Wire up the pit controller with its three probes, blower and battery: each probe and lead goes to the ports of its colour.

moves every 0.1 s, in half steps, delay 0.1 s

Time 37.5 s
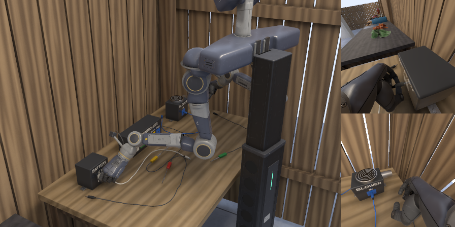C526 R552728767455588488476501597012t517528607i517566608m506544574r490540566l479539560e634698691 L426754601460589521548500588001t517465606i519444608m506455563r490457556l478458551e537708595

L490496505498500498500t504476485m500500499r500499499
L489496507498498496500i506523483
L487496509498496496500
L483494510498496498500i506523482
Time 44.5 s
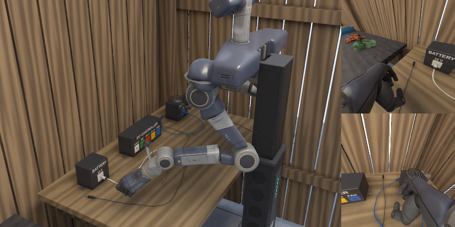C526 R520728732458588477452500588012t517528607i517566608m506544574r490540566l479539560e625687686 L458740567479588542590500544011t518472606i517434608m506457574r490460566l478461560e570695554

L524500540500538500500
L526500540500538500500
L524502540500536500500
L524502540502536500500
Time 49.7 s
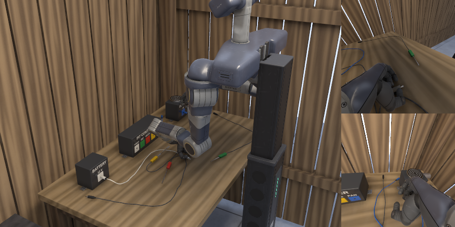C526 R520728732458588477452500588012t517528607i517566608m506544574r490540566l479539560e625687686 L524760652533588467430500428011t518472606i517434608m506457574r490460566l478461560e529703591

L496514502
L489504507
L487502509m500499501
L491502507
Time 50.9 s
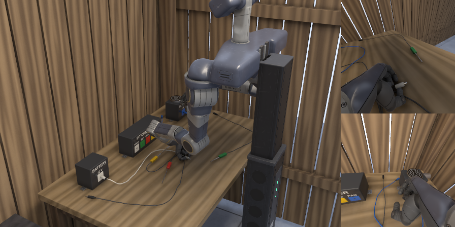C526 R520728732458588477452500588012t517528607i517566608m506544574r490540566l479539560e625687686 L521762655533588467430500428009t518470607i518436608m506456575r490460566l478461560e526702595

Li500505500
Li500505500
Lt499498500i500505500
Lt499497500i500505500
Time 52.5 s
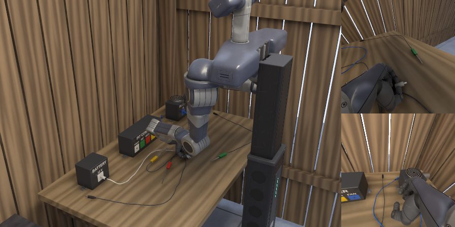C526 R524728732458588478452500588012t517528607i517566608m506544574r490540566l479539560e632678691 L521758656534589469432500426000t517465606i519444608m507456565r490459558l478459553e528702594

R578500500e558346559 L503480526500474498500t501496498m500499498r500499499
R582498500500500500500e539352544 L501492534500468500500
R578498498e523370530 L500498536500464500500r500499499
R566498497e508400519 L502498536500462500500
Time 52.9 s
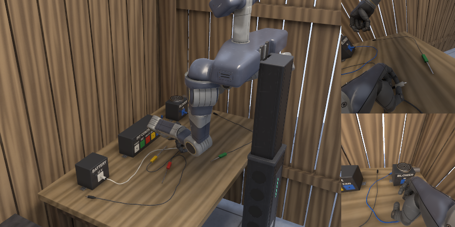C526 R540729732458588478452500588012t517528607i517566608m506544574r490540566l479539560e641653699 L522755662540588476448500415001t518466606i519444608m507455563r490458557l478459552e529703593

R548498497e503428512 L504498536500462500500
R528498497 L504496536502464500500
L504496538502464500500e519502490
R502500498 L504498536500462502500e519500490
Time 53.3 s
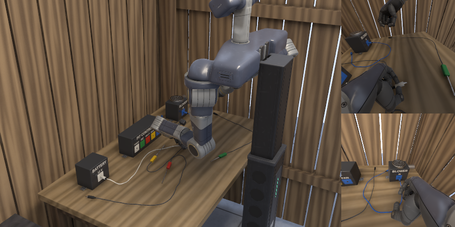C526 R549728732458588478452500588012t517528607i517566608m506544574r490540566l479539560e642638701 L523755671546588488474500403001t518466606i519444608m507455563r490458557l478459552e532704590

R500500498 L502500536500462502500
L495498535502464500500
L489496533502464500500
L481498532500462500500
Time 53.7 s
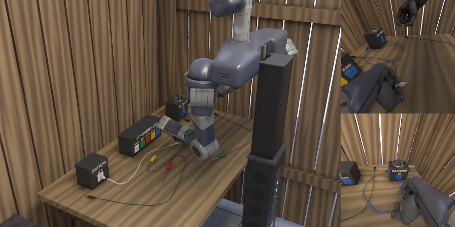C526 R549729732458588477452500588012t517528607i517566608m506544574r490540566l479539560e642638701 L522755681547588503506500400001t518466606i519444608m507455563r490458557l478459552e536704588

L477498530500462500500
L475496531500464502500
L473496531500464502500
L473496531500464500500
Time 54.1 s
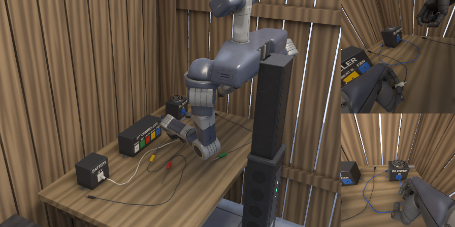C526 R549729732458588478452500588012t517528607i517566608m506544574r490540566l479539560e642638701 L517754688545588514531500405001t518466606i519444608m507455563r490458557l478459552e537704588

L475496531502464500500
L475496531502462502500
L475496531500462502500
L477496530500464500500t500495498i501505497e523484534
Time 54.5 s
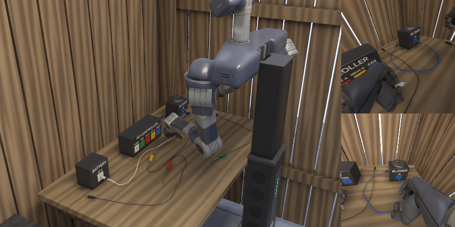C526 R549729732458588478452500588012t517528607i517566608m506544574r490540566l479539560e642638701 L510754697538588528559500419001t518466606i519444608m507455563r490458557l478459552e540702592

L475496529500462500500r499499500
L478488524500462500500
L483476514500464500500t500494497i501506496
L490458497500464500500t500496498i501505497r500500499
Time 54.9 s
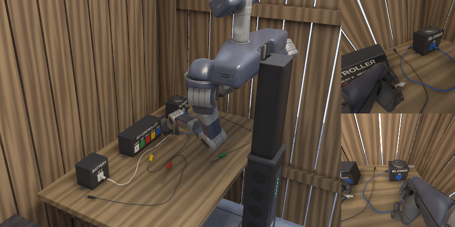C526 R549729732458588478452500588012t517528607i517566608m506544574r490540566l479539560e642638701 L505751703529588537579500439001t517466606i519444608m507455563r490457557l478459552e546698598

L494440482500462502500
L499430474498462502500t501495498
L501428472498462500500t501494497i501506496
L501436468500462500500t501493497i502507496
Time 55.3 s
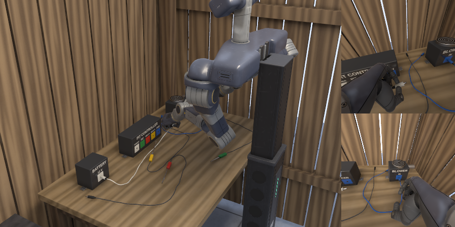C526 R549729732458588478452500588012t517528607i517566608m506544574r490540566l479539560e642638701 L504739700518588543592500460001t517466606i519444608m507455563r490457556l478459551e554696597

L505446465500462500500t501492496i502508495l500499499
L512464459500464500500t501491496i502509495
L517482452498464500500t501490495i501509494e505512471
L521492448498462500500r500499500e486522465
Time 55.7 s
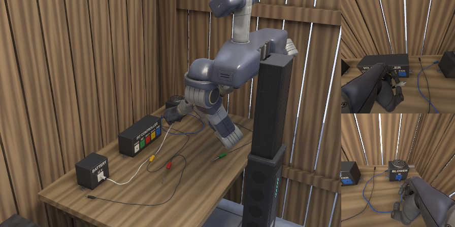C526 R549729732458588477452500588012t517528607i517566608m506544574r490540566l479539560e642638701 L505729692506588547599500488001t517465606i520444608m507455563r490457556l478458551e561695594

L523494445500462500500e483520470
L523494447500464500500e481516476
L523496447498464498500e480514484
L523498447498462498500e481512490
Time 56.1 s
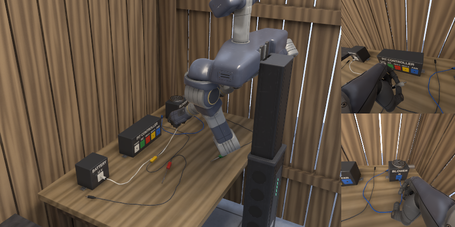C526 R549729732458588478452500588012t517528607i517566608m506544574r490540566l479539560e642638701 L510728680491588547598500519001t517465606i519444608m507455563r490457556l478458551e557700586

L519498448498462500500e483508496
L503506447498464500500e478508498
L483516449498464498500e472510501
L463524449498462498500t501491496i501509495m500500499e468510501
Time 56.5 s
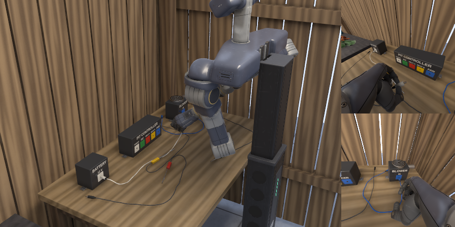C526 R549729732458588478452500588012t517528607i517566608m506544574r490540566l479539560e642638701 L510729669478588542589500546001t517465606i519444608m507455563r490457556l478458551e551702584

L451526451500462498500t501494498i501506497e468508501
L447528451500464500500t501496498i501505497e476506502
L449530451498464500500m500500501
L443532455498464500500l501500501
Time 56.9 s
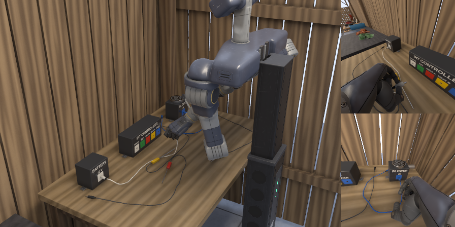C526 R549729732459588478452500588012t517528607i517566608m506544574r490540566l479539560e642638701 L499734660468588535574500567001t518466606i519444608m507455562r490457556l478458551e547704584

L434536464500466500500
L424544481500474500500
L418550500500482500500
L421550512500488500500t500494497
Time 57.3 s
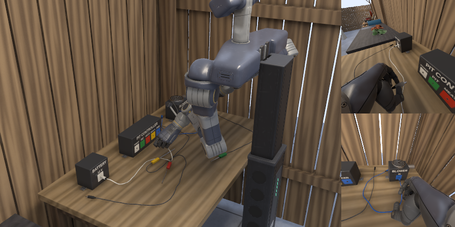C526 R549729732458588478452500588012t517528607i517566608m506544574r490540566l479539560e642638701 L483743654461588526557501582001t518466606i519444608m507455563r490457556l478458551e544703588

L427544515500490500500i501506496
L443534516t500492497i501507496
L461524514502498500500t501492496i502508495m500500499
L479512508t501491496i502509495
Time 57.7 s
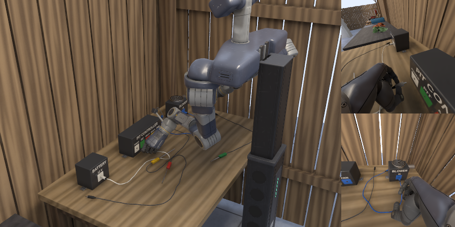C526 R549729732458588478452500588012t517528607i517566608m506544574r490540566l479539560e642638701 L468753658460589523551500586001t517466606i519444608m507455563r490457556l478458551e538698601

Lt501493497i502507496l500500499
Lt500496498i500505498
hold
L502500498m500500501l500500501
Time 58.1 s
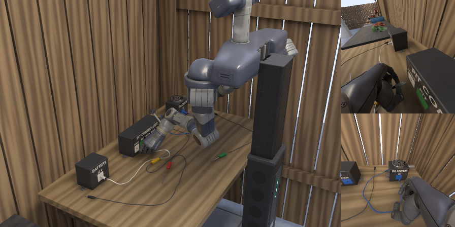C526 R549729732458588478452500588012t517528607i517566608m506544574r490540566l479539560e642638701 L467754659460589524551500586001t518466606i519444609m507455562r490457556l478458551e537698602

hold
hold
L494496501498500496500
L486494503495498492500
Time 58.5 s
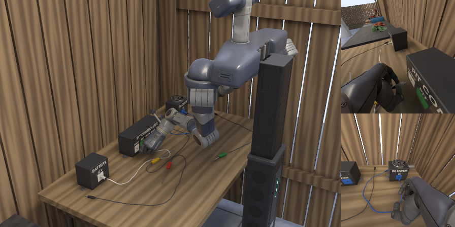C526 R549729732458588478452500588012t517528607i517566608m506544574r490540566l479539560e642638701 L466754659461589523552500586001t517466606i518444609m507455563r490457556l478458551e537697602

L482496504
L482498506498500496500
L486498505500500498500
L490498505
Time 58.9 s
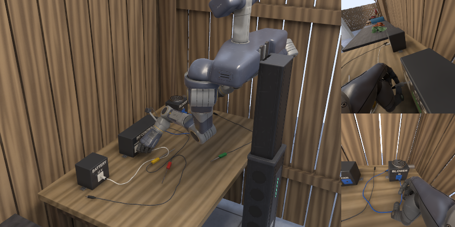C526 R549729732458588478452500588012t517528607i517566608m506544574r490540566l479539560e642638701 L463753660464591521551501586001t517466606i518444609m507455563r490457556l478458551e535695606

L494498503
Lt501495497i501506496
Lt502494497
Lt502493497i502508495l501500500
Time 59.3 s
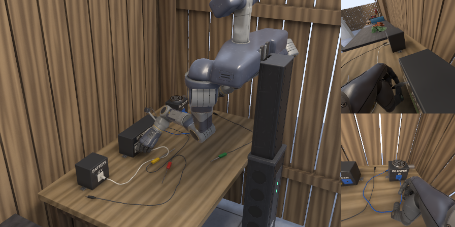C526 R549728732458588478452500588012t517528607i517566608m506544574r490540566l479539560e642638701 L462753661464591521551500586001t517466606i518444609m507455563r490457556l478458551e534695607

Lt502492497m500500499
Lt502491496i502509494
Lt502490495i502510494
hold
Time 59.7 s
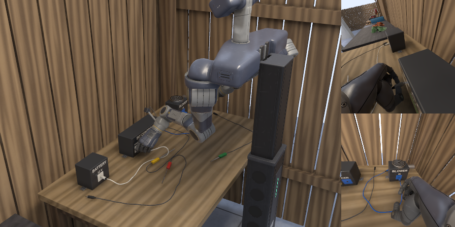C526 R549729732458588478452500588012t517528607i517566608m506544574r490540566l479539560e642638701 L462753661464591521551500586001t517465606i519444609m507455563r490457556l478458551e534695607

L498498500500500500500t502483490i502517488m500500501r500501501l500501500
L498498502t504476484i502523481r500501500
L496496504498498498500
L494498505498498496500
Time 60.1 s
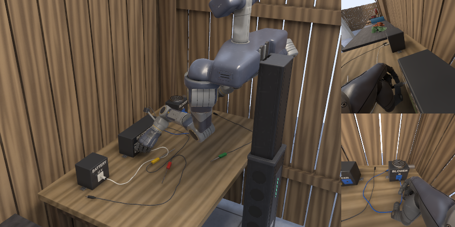C526 R549729732458588478452500588012t517528607i517566608m506544574r490540566l479539560e642638701 L462753661464591520550501587000t515465606i519444609m507455563r490457556l478459551e533694609

L490496503500498496500t506477485i505522482m500500499r500499499
L488496505500496496500t506476484i506524481
L486496505498496498500
L487494507498496498500l500499500
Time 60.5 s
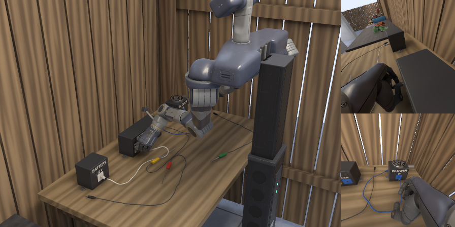C526 R549728732458588478452500588012t517528607i517566608m506544574r490540566l479539560e642638701 L461753662467593518548501588000t515464606i518444609m507455563r490457556l478459551e531692611

L487496507498496498500
L488496505500496498500
hold
hold
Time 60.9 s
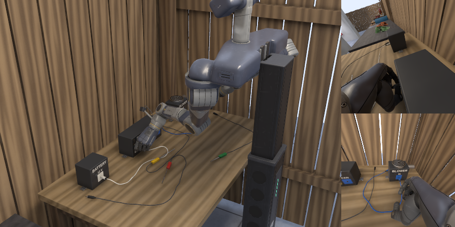C526 R549728732458588478452500588012t517528607i517566608m506544574r490540566l479539560e642638701 L461753662468593515545501589000t515464606i518444609m507455562r490457556l478458551e529690614

hold
L496498500507504509500
L500502496512508517500
L504502496510508515500
L504500496505506510500
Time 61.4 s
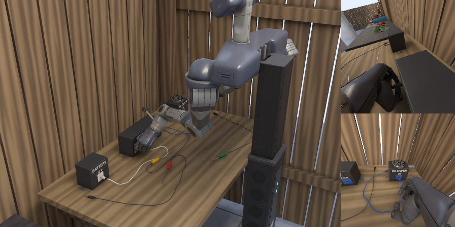C526 R549729732458588478452500588012t517528607i517566608m506544574r490540566l479539560e642638701 L460753662463591520548501588000t515464606i518444609m507455562r490457556l478458551e531693610

L504500496502504504500t506478485i506522482
Lt506482489i505519486m500499499r500500499l501500499
Lt505486492i504515489m500499498r500499498
Lt504489494i503513491m500500499r500500499l500500499
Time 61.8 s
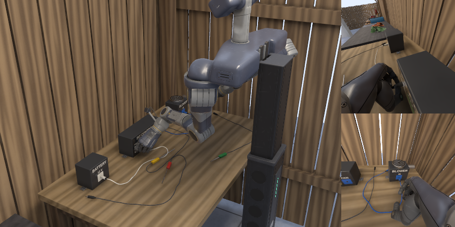C526 R549729732459588478452500588012t517528607i517566608m506544574r490540566l479539560e642638701 L461754662460588523551500586000t516464606i518444609m507455562r490457556l478458551e533695607

hold
Lm500501501
hold
L504500496
hold
Lt503487494i503513491m500500501r500500501l501500501
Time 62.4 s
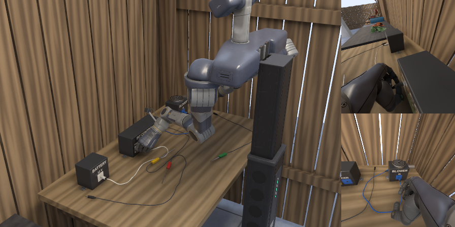C526 R549729732459588478452500588012t517528607i517566608m506544574r490540566l479539560e642638701 L461754662460588523551500586000t518465606i518444609m507455562r490457555l478458550e533695606

Lt503484492i504515489
Lt503482490i504518487
Lt502491495i502510494
Lt500501500i500501500m500500499r500500499l500500499
Lt500502500i500499500
Lt500503501i500497500
Lt500504500i500496499
Lt500508500i499490499m500501503r500501502l500501501
Lt500505499i499492499m500501506r500501504l501502505
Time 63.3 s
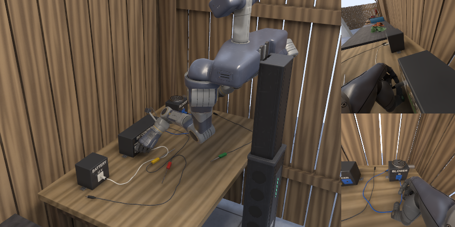C526 R549729732458588478452500588012t517528607i517566608m506544574r490540566l479539560e642638701 L461754662460589523551500586005t518468607i518442609m507455562r490457555l478458550e533695606

Lt499501500r500502507l501502504
Li500499500m500500506r500501504l501502506
Lt500499500m499500506r500503504l500500503
Lm499500506r500502503l500500503
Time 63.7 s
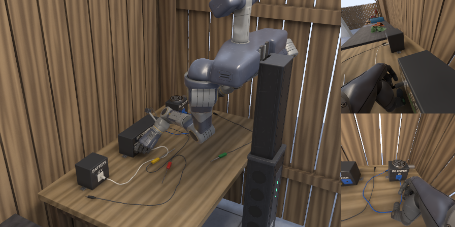C526 R549729732458588478452500588012t517528607i517566608m506544574r490540566l479539560e642638701 L461754662460588523551501586012t517472606i518434608m507456569r490459561l479461556e533695606

Li500501500r500501503
L505488493l500500502e510498501
L513470489r500500502
L512452475500502500500r500499501
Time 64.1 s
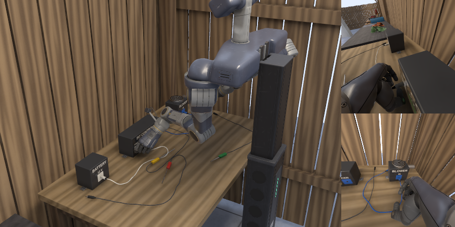C526 R549729732458588478452500588012t517528607i517566608m506544574r490540566l479539560e642638701 L461753661460588523551501586012t518472606i518434608m506456574r491461564l478460558e534695606

L500440458500506500500r500499501l501501501
L484436445500512500500
L469438435500514500500
L461440430500516500500
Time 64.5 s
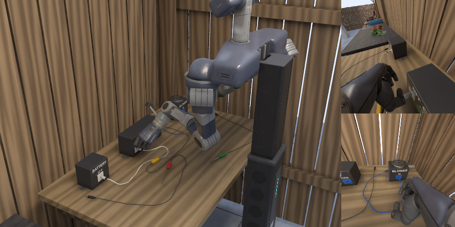C526 R549729732458588477452500588012t517528607i517566608m506544574r490540566l479539560e642638701 L461741654461588525555500583011t518472606i518434608m506456574r491460566l479461560e538700597

L459440430500518500500
L457440430500516500500
L457442430500516502500
L459442430500518502500
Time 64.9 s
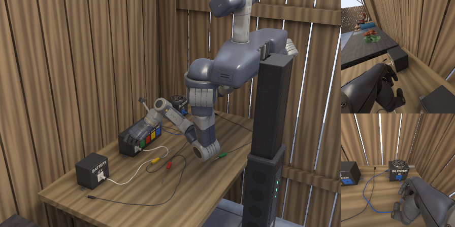C526 R549729732458588478452500588012t517528607i517566608m506544574r490540566l479539560e642638701 L451726637465589531566500575011t518472606i518434608m506456574r491460566l479461560e536705583

L459440430500518500500
L459440430500516500500e493502495
L459442430500516500500e492500505
L461446434500516502500e489498513
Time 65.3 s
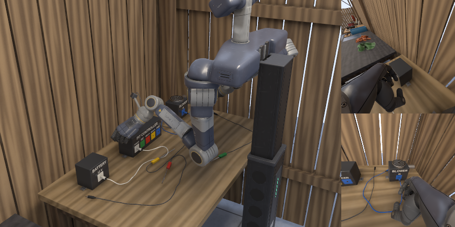C526 R549729732458588478452500588012t517528607i517566608m506544574r490540566l479539560e642638701 L443714624469589535575500566011t518472606i518434608m506456574r491460566l479461560e534706580

L464450439500514502500
L471458449500512500500
L478468462500510500500
L487480475
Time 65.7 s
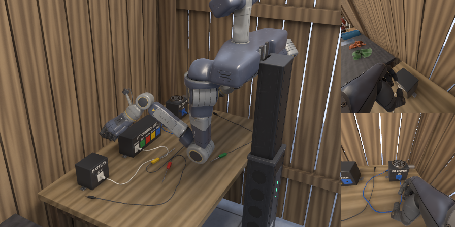C526 R549729732458588478452500588012t517528607i517566608m506544574r490540566l479539560e642638701 L435703610473588539582500557011t518472606i518434608m506456574r491460566l479461560e530705587

hold
hold
L502500498
hold
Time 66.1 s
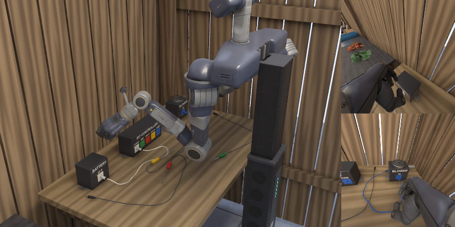C526 R549729732458588478452500588012t517528607i517566608m506544574r490540566l479539560e642638701 L434701608474588539583500556011t518472606i518434608m506456574r491460566l479461560e529705587

R500498498
R496498502
R489496509502500500500
R479494514504502502500
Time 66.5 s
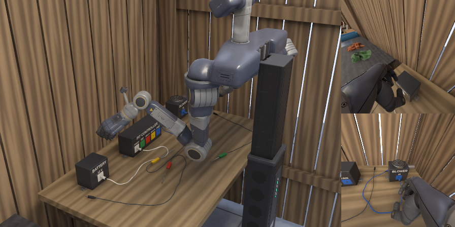C526 R548728733458588478452500588012t517528607i517566608m506544574r490540566l479539560e642638701 L434701608474588539583500556011t518472606i518434608m506456574r491460566l479461560e529705587

R472492521506504503500
R465490530508504503500
R459488534508504503500
R451484537509508505500
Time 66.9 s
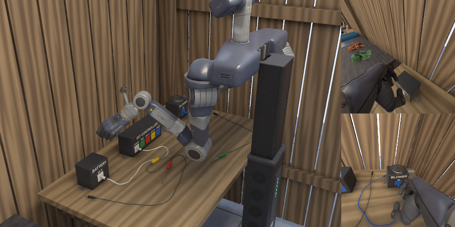C526 R540727740456588484455494589012t517528607i517566608m506544574r490540566l479539560e638644704 L434701608474588539583500556011t518472606i518434608m506456574r491460566l479461560e529705587

R446482542509510505500
R444480546509512505500
R442478546507514507500e469562507
R442480546503518508500e462572504
